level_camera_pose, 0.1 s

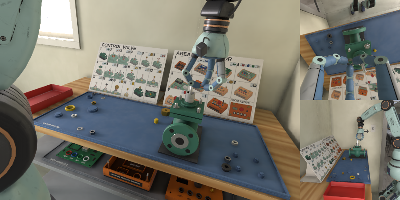R 161 156 452, -1 100 0, -47 -1 88, 14, tips 0 -14 133, 14 8 133, -13 7 133. Base. Camera 1238, 3 41 91, 100 -6 0
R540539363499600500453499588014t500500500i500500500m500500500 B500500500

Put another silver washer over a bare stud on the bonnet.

R541547363499600500457500590000t500503498i495497497m505497497
